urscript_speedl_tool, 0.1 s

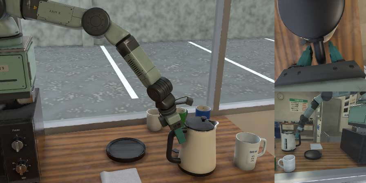R 168 572 1006, 38 92 9, 24 -1 -97, 50. Camera 725, 0 36 93, 100 -1 0

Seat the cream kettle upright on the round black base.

speedl(in_tool([0.007, -0.003, 0.039, 0.00, 0.00, 0.00]), a=5)
rq_move(119)
